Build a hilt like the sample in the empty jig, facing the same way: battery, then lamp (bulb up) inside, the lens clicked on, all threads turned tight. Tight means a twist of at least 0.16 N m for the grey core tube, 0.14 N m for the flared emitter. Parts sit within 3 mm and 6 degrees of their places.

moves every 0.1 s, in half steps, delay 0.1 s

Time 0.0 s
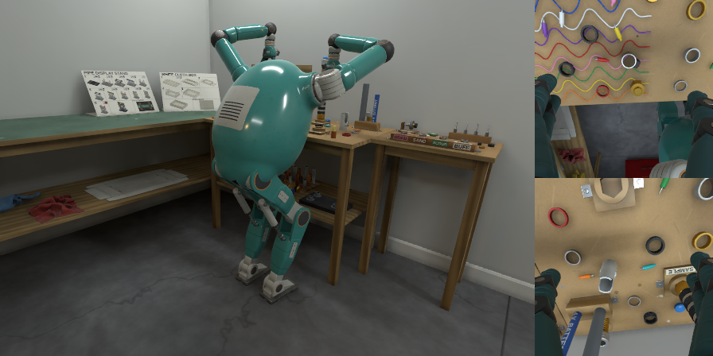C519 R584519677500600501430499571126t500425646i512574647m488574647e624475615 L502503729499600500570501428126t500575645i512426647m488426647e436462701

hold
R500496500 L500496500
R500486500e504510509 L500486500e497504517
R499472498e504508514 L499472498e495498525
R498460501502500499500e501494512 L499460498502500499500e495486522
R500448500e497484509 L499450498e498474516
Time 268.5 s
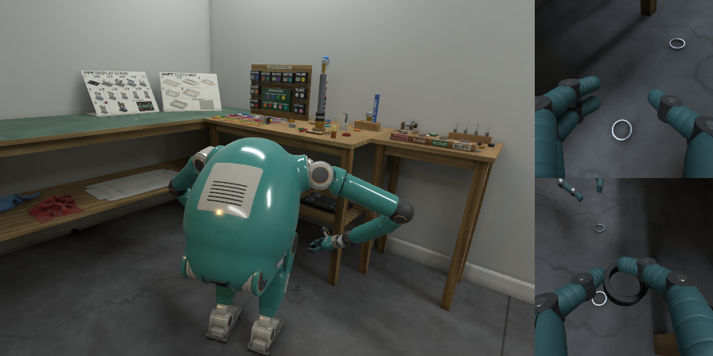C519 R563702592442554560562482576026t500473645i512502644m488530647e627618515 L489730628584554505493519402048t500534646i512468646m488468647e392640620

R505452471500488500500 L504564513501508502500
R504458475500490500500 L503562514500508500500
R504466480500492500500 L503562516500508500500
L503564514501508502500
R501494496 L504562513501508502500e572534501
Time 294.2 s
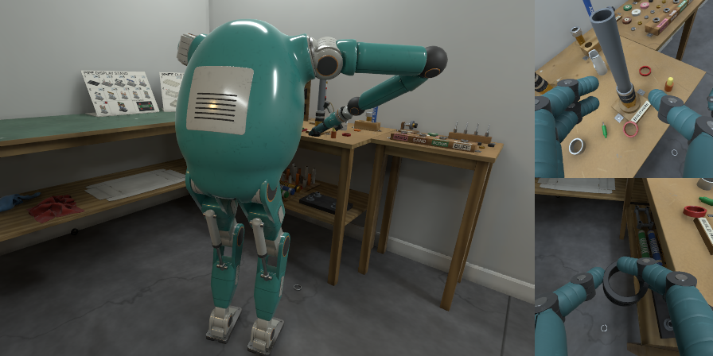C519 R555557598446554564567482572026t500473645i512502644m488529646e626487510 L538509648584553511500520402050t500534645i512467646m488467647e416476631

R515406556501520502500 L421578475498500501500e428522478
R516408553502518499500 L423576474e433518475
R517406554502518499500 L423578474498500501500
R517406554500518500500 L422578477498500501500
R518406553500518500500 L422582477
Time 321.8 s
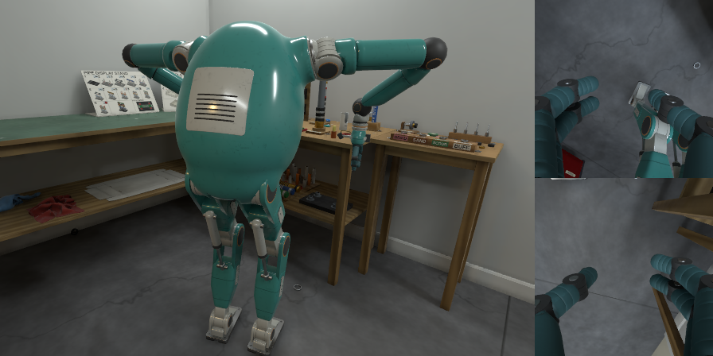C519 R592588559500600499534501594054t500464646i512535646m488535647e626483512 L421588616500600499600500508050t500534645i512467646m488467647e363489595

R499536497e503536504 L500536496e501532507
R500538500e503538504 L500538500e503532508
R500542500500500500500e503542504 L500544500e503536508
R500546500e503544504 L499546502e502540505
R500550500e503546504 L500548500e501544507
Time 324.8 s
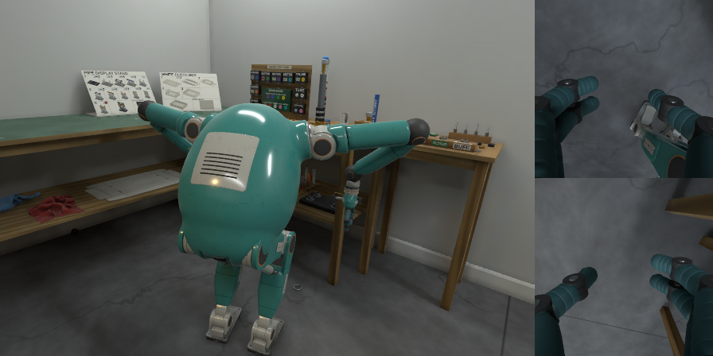C519 R592657560500600499534501594054t500464646i512535646m488535647e630546522 L421657616500600499600500507050t500534645i512467646m488467647e369547608

R500540500497500501500e503536513 L500534500e512522515
R499544497e503540513 L500536500e514522516
R499552497495500502500e504548513 L502542501e513530518
R499556497e505554516 L501548498e510538519
R500552500496500503500e505548516 L500548500497500501500e510540519
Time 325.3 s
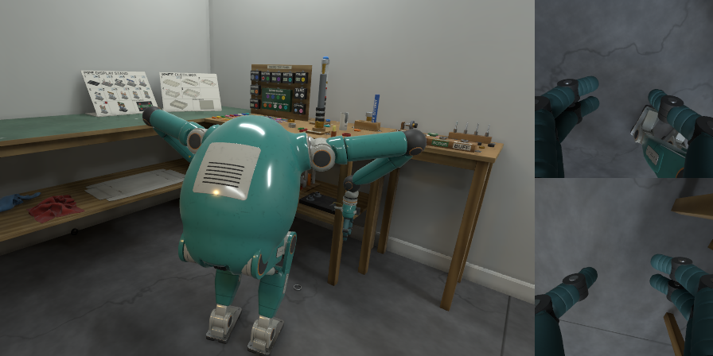C519 R592668559499600497534504594054t500464646i512535646m488535647e631557525 L421667616500600499600500507050t500534645i512467646m488467647e372553612

R500546500497500501500e504544513 L498546499e510540516
R501544498496500500500e504542513 L498544499497500501500e504542513
R499542497e503542511 L500544500497500501500e503542511
R499540502497500501500e503538511 L502540501497500501500e505540512
R498538499e503536511 L500538500496500503500e507534513
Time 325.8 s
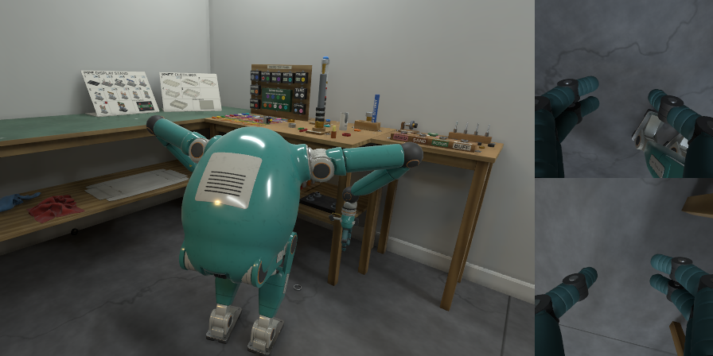C519 R592681559498600494534507594054t500464646i512535646m488535647e632569529 L421679616499600497600501507050t500534645i512467646m488467647e374564616

R501534503499500502500e501530512 L501532503497500501500e509526514
R502526501e500522509 L500528500e511518513
R500518500e501516507 L501518503e509512509
R499512502e500512504 L500512500e503510504
R500508500498500499500e501508503 L502508501e499510502
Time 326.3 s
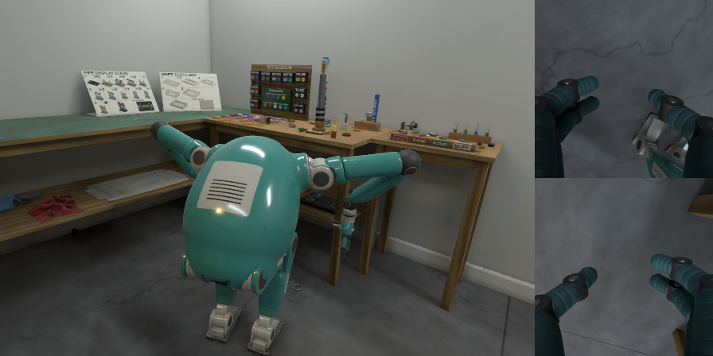C519 R592689559497600492534508594054t500464646i512535646m488535647e632576531 L421687616498600495600502507050t500534645i512467646m488467647e376570619

L500504500
hold
hold
hold
E442500
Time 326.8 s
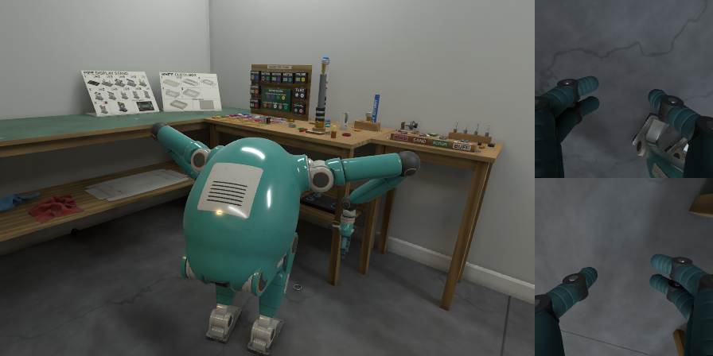C519 R592690559498600491534509594054t500464646i512535646m488535647e632577532 L422688617498600495600502507050t500534645i512467646m488467647e376571620

hold
hold
hold
hold
hold
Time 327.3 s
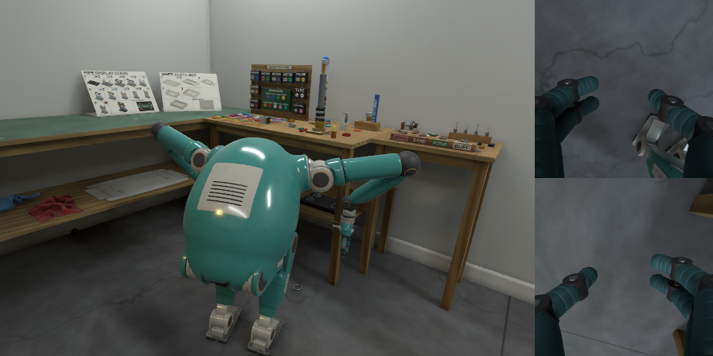C519 R592690559498600491534509594054t500464646i512535646m488535647e632577532 L421688617498600495600502507050t500534645i512467646m488467647e376571620

R489516509t500498500i500502501m500502500
R474534520500496500500
R458554530502490501500
R450566536502486501500i500501500e501632513
R445574541502480499500
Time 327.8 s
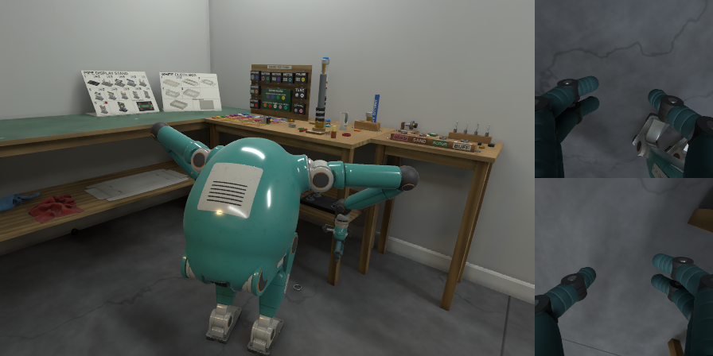C519 R586698564498600492529508595057t500462646i512537647m488536647e634591532 L422688617498600495600502507050t500534645i512467646m488467647e376571620

R442576544504476499500
R442574542504474499500
R442574542504474499500
R442574542504474499500
R443574540504474501500
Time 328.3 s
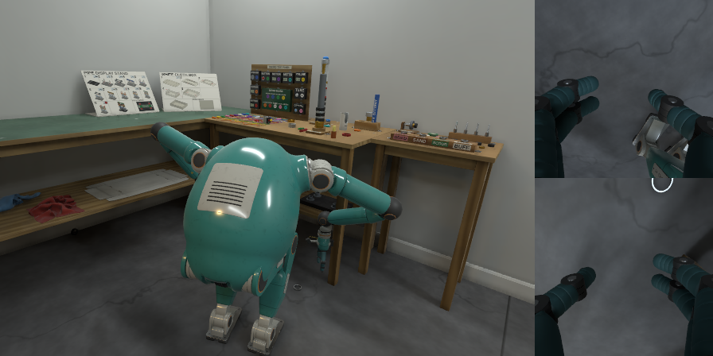C519 R571718575500600495508505600058t500462646i512537647m488536647e627626538 L422688617498600495600502507050t500534645i512467646m488467647e376571620

R442576542504474501500e449574542
R442576542506476502500e446566543
R442574542506476502500
R445574539504476501500
R450576538504478499500
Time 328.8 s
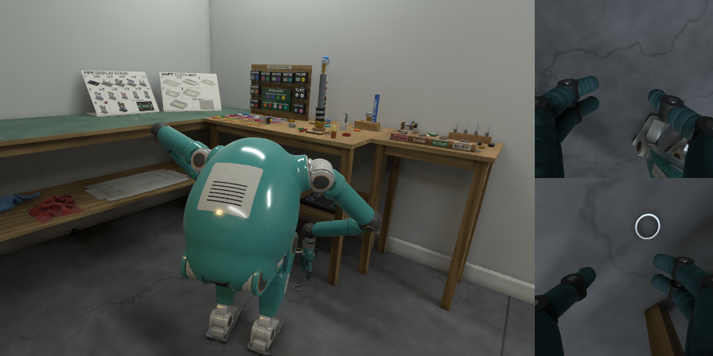C519 R555739587500600498485502599058t500462646i512537647m488536647e613646549 L421688617498600495600502507050t500534645i512467646m488467647e376571620

R455576533504484501500
R469562522502490501500
R482544512
R493522504
R499508502
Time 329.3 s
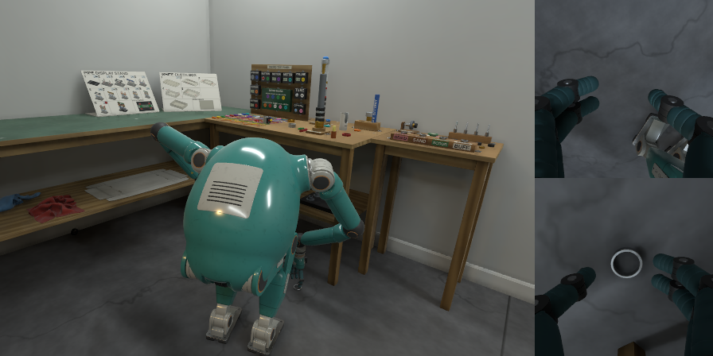C519 R547755593500600500474500597058t500462646i512537647m488536647e598657556 L422688617498600495600502507050t500534645i512467646m488467647e376571620

hold
hold
R506510502
R512520503
R510524503
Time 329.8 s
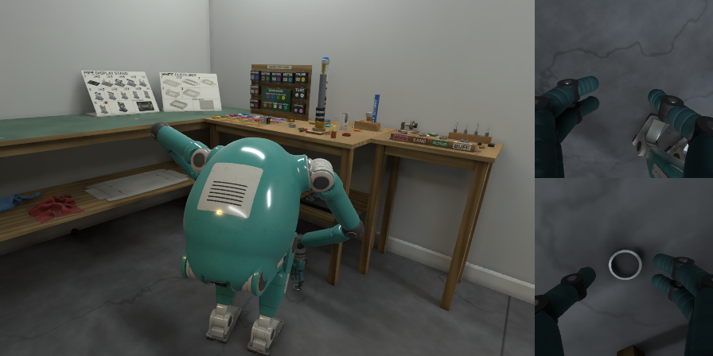C519 R547757593500600500474500597058t500462646i512537647m488536647e598657556 L421688617498600495600502507050t500534645i512467646m488467647e376571620

R504522501e492502506
R501516498
hold
R500500500500498500500
hold
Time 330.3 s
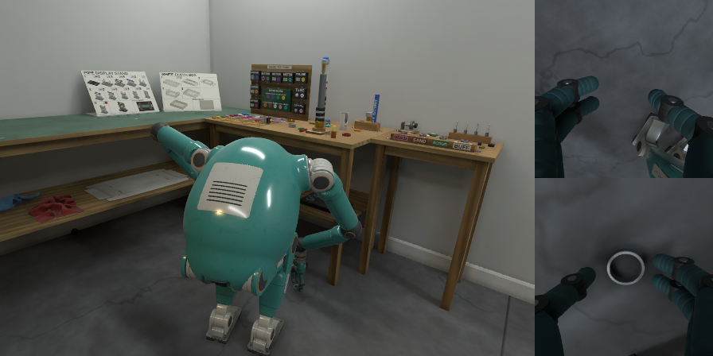C519 R548761593500600500474500597058t500462646i512537647m488536647e596658557 L421688617498600495600502507050t500534645i512467646m488467647e376571619

hold
hold
R500506500
R500510500
R500512500
R500512500
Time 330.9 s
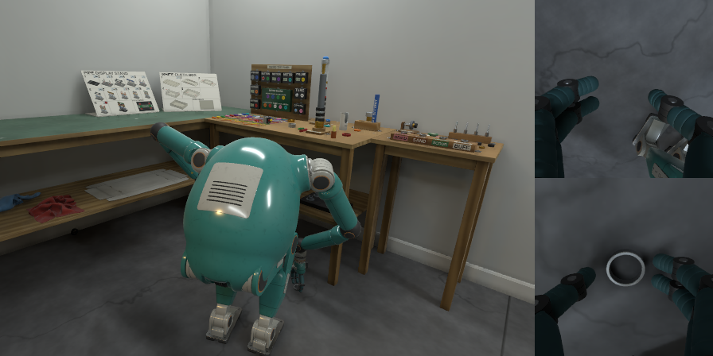C519 R548762593500600500474500596058t500462646i512537647m488536647e595658557 L421688617498600495600502507050t500534645i512467646m488467647e376571619

R500512500
R500512500
R500500500m500501500
hold
hold
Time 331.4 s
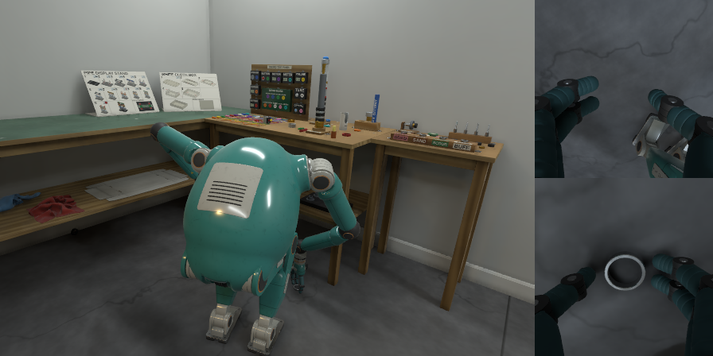C519 R548763594500600500474500596057t500462646i512537647m488536647e594659557 L422688617498600495600502507050t500534645i512467646m488467647e376572619

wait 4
Rt500504500i500496500m500496500
Rt500512500i500488500m500488500
Rt500512500i500488500m500488500
Rt500502499i500498499m500498499
Rt500506498i500495499m500496499
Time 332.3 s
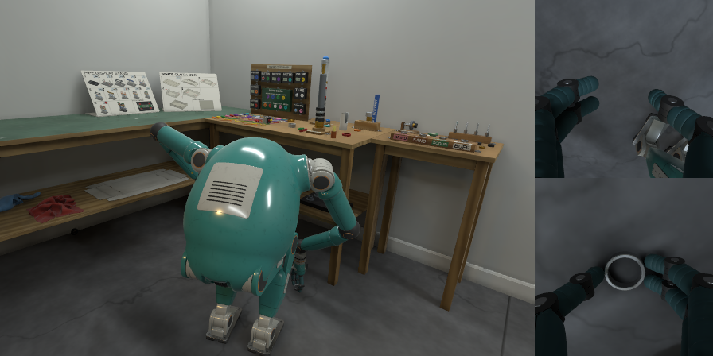C519 R548763594500600500474500596038t500472646i512527647m488527647e594659557 L421688617498600495600502507050t500534645i512467646m488467647e376571619

Rt500509497i500493498m500493498
R500496500t500511498i500492499m500492499
R497484495
R493470490t500508498
R489466487
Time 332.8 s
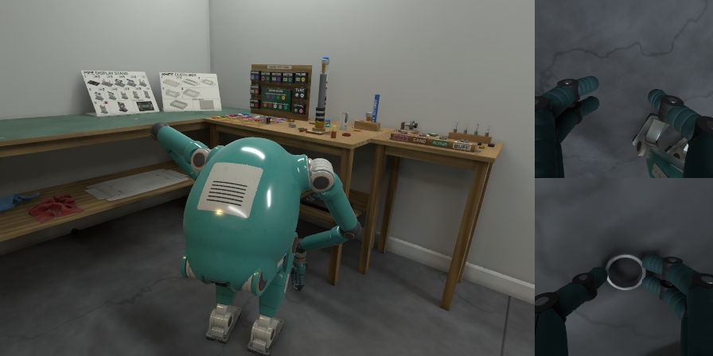C519 R548761593500600500474500596034t500475645i512526646m488526646e595659556 L421688617498600495600502507050t500534645i512467646m488467647e376571619

R489470487
R494482492
R497492497
hold
hold
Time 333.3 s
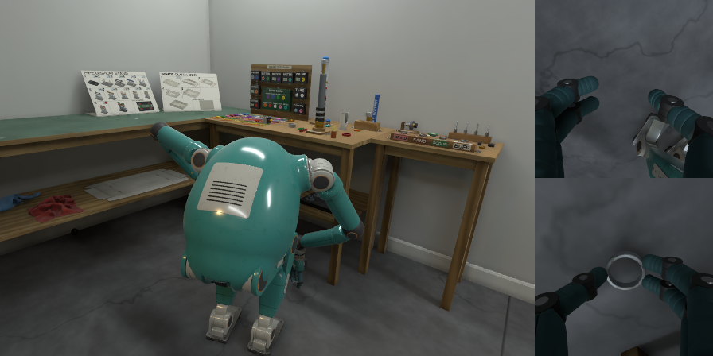C519 R546756591500600500474500596034t500475645i512526647m488526646e598657555 L421688617498600495600502507050t500534645i512467646m488467647e376571619

R513484491
R528466481
R546446471500502500500
R556432464
R562426457e573434469
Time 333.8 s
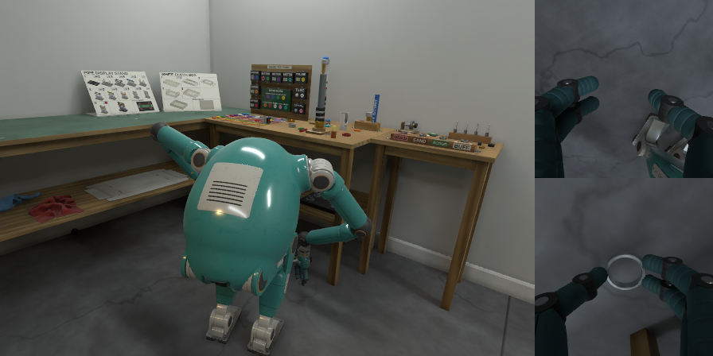C519 R553747586500600500474500597034t500475645i512526647m488526646e605653551 L422688617498600495600502507050t500534645i512467646m488467647e376571619

R562424457
R562422457
R561422459
R563422460
R563424460500502500500
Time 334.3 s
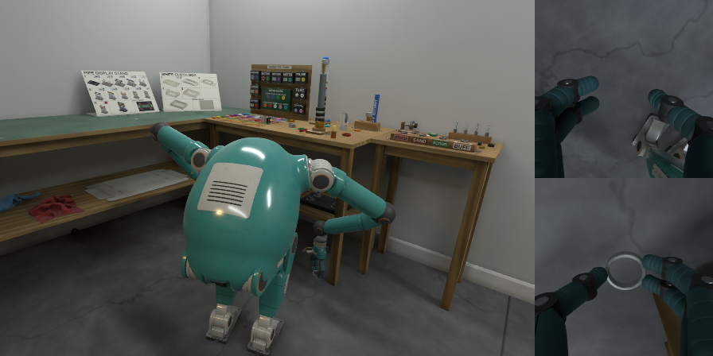C519 R570726575500600500474500597034t500475645i512526647m488526646e623633541 L422688617498600495600502507050t500534645i512467646m488467647e376571620

R562424457
R562424457
R561424459
R558428462
R546444469
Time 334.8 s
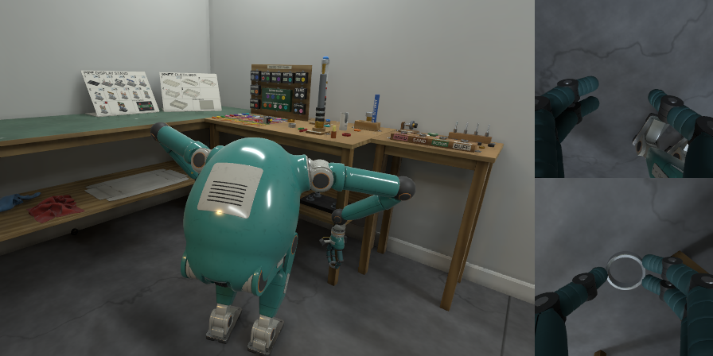C519 R586705564500600501475499597034t500475645i512526647m488526646e633602533 L421688617498600495600502507050t500534645i512467646m488467647e376571620

R533462478
R517480490
R505494497
hold
hold
hold
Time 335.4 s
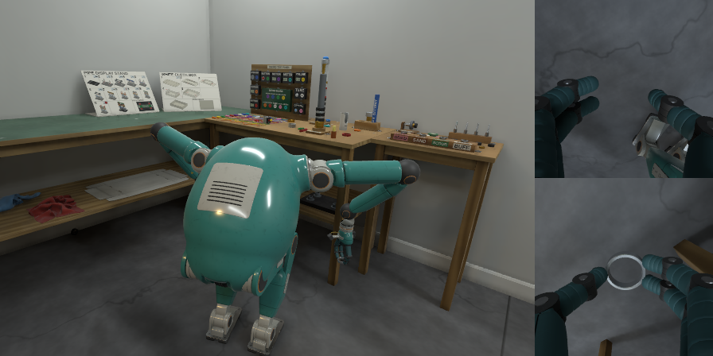C519 R592698560500600500475500597034t500475645i512526647m488526646e634585531 L422688617498600495600502507050t500534645i512467646m488467647e376571619

hold
R500498500 L500496500
R500492500e500490500 L500492500e501492498
R500484500e499484498 L500484500e499486496
R500476500e498478493 L500478500e497478495
R501472498e498474491 L498470499e498472493
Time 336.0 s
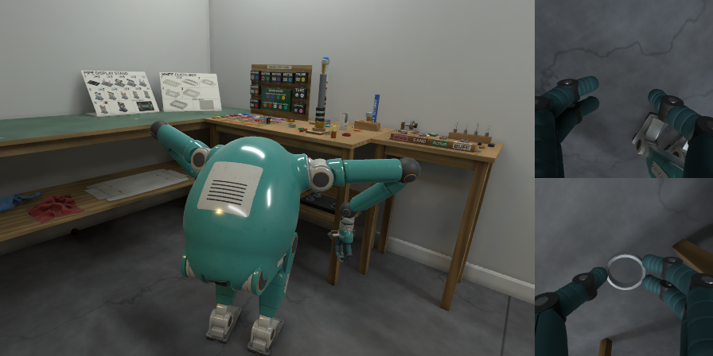C519 R592696560500600500475500597034t500475645i512526647m488526646e633583531 L422685617498600495600502507050t500534645i512467646m488467647e376570619

R502466501e496468491 L500464500e496468491
R501458502e496460491 L500458500e498460491
R500452500e495454488 L500452500e499454489
R500448500e496452486 L500448500e497450487
R501456498e496460486 L500456500e494462486
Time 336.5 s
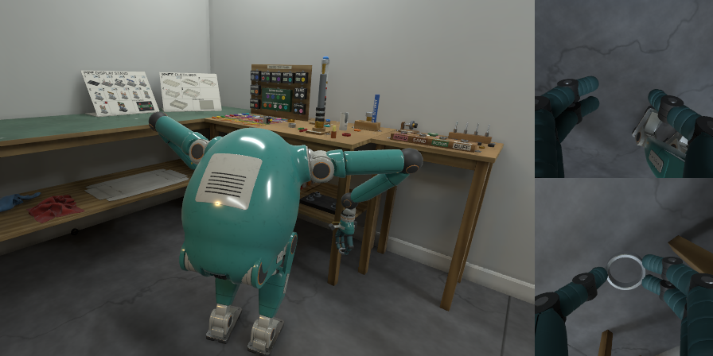C519 R592685560500600500475500597034t500475645i512526647m488526646e633573528 L421674617498600495600502507050t500534645i512467646m488467647e376559617

R500464500e497468489 L500464500e489472487
R499464502e497468489 L499464502e489474487
R499464502e497470489 L500464500502500501500e485478485
R500462500e498468485 L500462500e485478481
R500462500502500499500e498468485 L500462500e483480481
